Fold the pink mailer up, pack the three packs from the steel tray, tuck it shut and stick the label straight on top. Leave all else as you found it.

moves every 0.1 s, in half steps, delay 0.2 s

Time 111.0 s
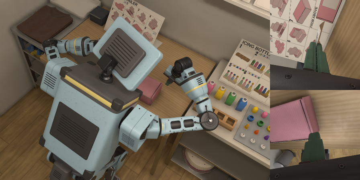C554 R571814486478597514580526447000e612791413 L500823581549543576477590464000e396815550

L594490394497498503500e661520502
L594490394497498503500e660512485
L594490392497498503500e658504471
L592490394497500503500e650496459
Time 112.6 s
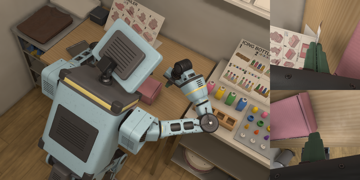C554 R570814481478597514581526447000e611791408 L543819526545550574474586457000e467810541

B458480501
B468485501
B482491501
hold
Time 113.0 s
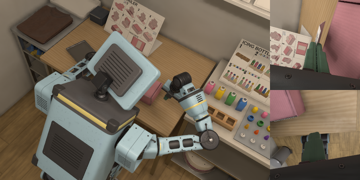C554 R567814459478597514581526447000e608791388 L539818504545550574474587458000e464810520

hold
hold
hold
hold
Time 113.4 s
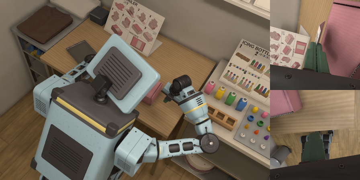C554 R566814457478597514581526447000e607791383 L539819502545550574474587457000e463810515

hold
hold
R507512548502496514500 L501502502
R515524596506492527500
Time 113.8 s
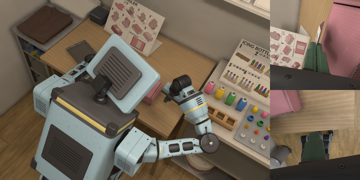C554 R566814457478597514581526447000e607791383 L539819502545550574474587457000e463810515

R519534617507492531500 L501502504
R519532615507492531500
R516530612507492531500
R516528606508492529500
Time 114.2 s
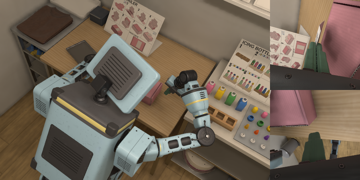C554 R569819476460590516577542452000e605796394 L539819502545550574474587457000e462810515

R512520569507496519500
R503508526
hold
hold
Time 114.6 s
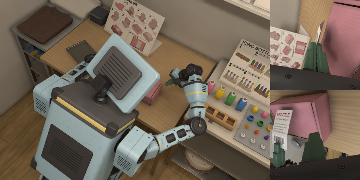C554 R572824494444581517570557457000e599802410 L539819502545550574474587457000e462810515

R501500502500500500500
hold
R500500500
L501500502
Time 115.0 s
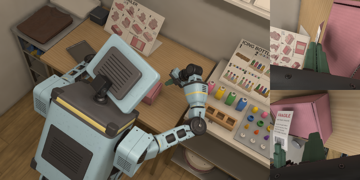C554 R572824494444581517570557458000e598802410 L539819502545550574474587457000e462810515

hold
hold
hold
R477512521e492498517 L496518495
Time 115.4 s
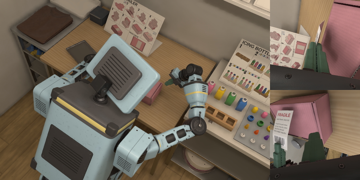C554 R572824494444581517570557458000e598802410 L539819502545550574474587457000e462810515

R452524543e481504535 L493536490
R440528553e473508545 L490544486
R442528552 L489540484
R445530549500502500500 L491540482
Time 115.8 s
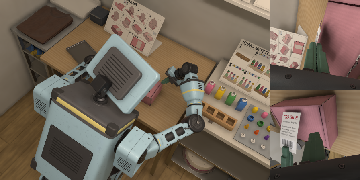C554 R565827499444581517570557458000e596802414 L538824501545550574474587457000e462812515

R444532545 L491540484
R443536539 L492544488
R444540531 L496540493
R466538518 L499526496
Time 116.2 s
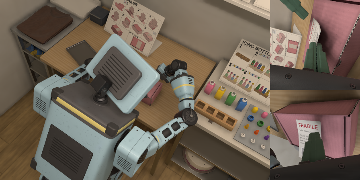C554 R553834510444581517570557457000e590805424 L536833497545550574474587458000e461817514

R489528505
R502516499
R501512498
hold
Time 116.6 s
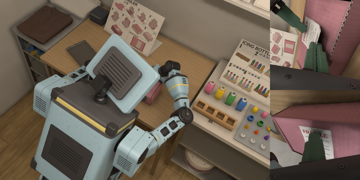C554 R546840513444581518570558457000e586808427 L536837496545550574474587458000e460820513

hold
R501498498
R498486492
R483486471e519494480
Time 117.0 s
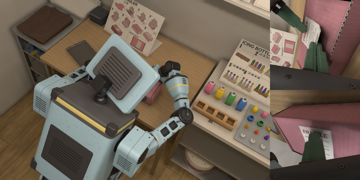C554 R546840513444581518570558458000e586809427 L536837496545550574474587457000e460820513

R472496454e527502465
R479510464
R492516488 L500500500500500500514
R500514500 L501498504500500500513
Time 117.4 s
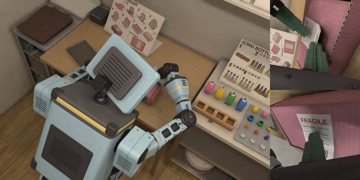C554 R543839506444581518570557457000e589808423 L536837496545550574474587458000e460820513

L501492504
L496490493e507484502
R501506502 L488492481e515448510
L484492473e524418512
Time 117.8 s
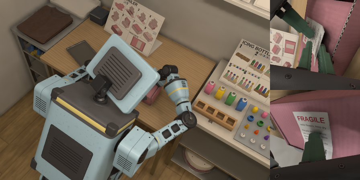C554 R542840506444581518570558457000e590810422 L536836497545550574474587457013e460820513

R501504502 L477492479496500501504e515414515
R500496500 L446488499479500500500e468416534
R496486495 L412480519463502500504e407412560
R478486467 L397478534452500501500e364418564
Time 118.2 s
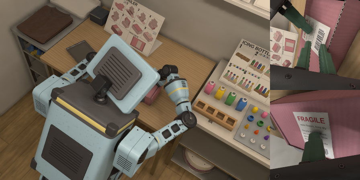C554 R542840506444581517570558457000e590810422 L531834492546552572474586456017e464806515

R463496442 L401478541452496501506e346450550
R475512455 L412478556453488503500e339478534
R491520484 L421480573456480506506
R498516501 L429482585456476506500
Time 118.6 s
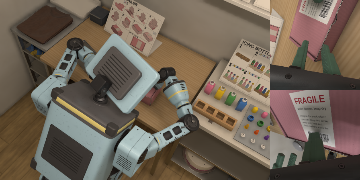C554 R537838497444581518570557457000e593810417 L510830499545572553475567430027e439790527

R500504500 L436484581460476507500
R500484500 L460490549476486505500
R500468500 L487496518
R500472500
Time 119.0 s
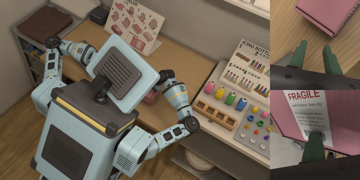C554 R537840497444581517570557457000e593811416 L495826516534587535486542410033e409789528

L500500500500498500500
R500498500
hold
hold
